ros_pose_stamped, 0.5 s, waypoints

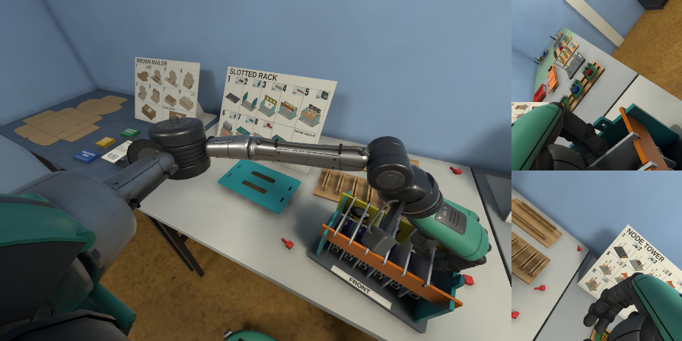R 380 -356 1129, 0 0 -100, 100 1 0, 12, tips 15 34 125, 24 60 126, 6 61 125, -10 40 66, -21 39 60. L 395 -147 924, 18 -16 -97, 16 98 -14, 0, tips 15 -40 124, 25 -52 125, 6 -54 125, -10 -43 56, -22 -41 51. Base. Head 28 37. Camera 136 41 1290, 62 37 -69, 46 -88 -6
right_pose: {position: {x: 0.3799, y: -0.3557, z: 1.1288}, orientation: {x: -0.703, y: -0.711, z: 0.000, w: 0.002}}
right_gripper: {position: 0.0115}
right_thumb: {thumb_x: 0.0151, thumb_y: 0.0336, thumb_z: 0.1246}
right_index: {index_x: 0.0239, index_y: 0.0598, index_z: 0.1258}
right_middle: {middle_x: 0.0063, middle_y: 0.0605, middle_z: 0.1251}
right_ring: {ring_x: -0.0099, ring_y: 0.0403, ring_z: 0.0658}
right_little: {little_x: -0.0214, little_y: 0.0393, little_z: 0.0596}
left_pose: {position: {x: 0.3952, y: -0.1471, z: 0.9238}, orientation: {x: 0.072, y: 0.990, z: -0.075, w: 0.098}}
left_gripper: {position: 0.0000}
left_thumb: {thumb_x: 0.0153, thumb_y: -0.0400, thumb_z: 0.1237}
left_index: {index_x: 0.0246, index_y: -0.0520, index_z: 0.1254}
left_middle: {middle_x: 0.0065, middle_y: -0.0537, middle_z: 0.1251}
left_ring: {ring_x: -0.0100, ring_y: -0.0426, ring_z: 0.0561}
left_little: {little_x: -0.0216, little_y: -0.0414, little_z: 0.0511}
base: {forward: 0.0000, left: 0.0000, turn_left: 0.000}
head: {pan: 0.486, tilt: 0.642}

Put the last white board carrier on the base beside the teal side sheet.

right_pose: {position: {x: 0.3802, y: -0.3558, z: 1.1286}, orientation: {x: -0.703, y: -0.711, z: 0.000, w: 0.002}}
right_gripper: {position: 0.0121}
right_thumb: {thumb_x: 0.0151, thumb_y: 0.0336, thumb_z: 0.1247}
right_index: {index_x: 0.0233, index_y: 0.0600, index_z: 0.1253}
right_middle: {middle_x: 0.0063, middle_y: 0.0604, middle_z: 0.1250}
right_ring: {ring_x: -0.0099, ring_y: 0.0404, ring_z: 0.0654}
right_little: {little_x: -0.0213, little_y: 0.0393, little_z: 0.0596}
left_pose: {position: {x: 0.3951, y: -0.1466, z: 0.9166}, orientation: {x: 0.072, y: 0.990, z: -0.075, w: 0.098}}
left_thumb: {thumb_x: 0.0163, thumb_y: -0.0450, thumb_z: 0.1221}
left_index: {index_x: 0.0236, index_y: -0.0485, index_z: 0.1239}
left_middle: {middle_x: 0.0065, middle_y: -0.0512, middle_z: 0.1241}
left_ring: {ring_x: -0.0104, ring_y: -0.0422, ring_z: 0.0565}
left_little: {little_x: -0.0211, little_y: -0.0410, little_z: 0.0516}
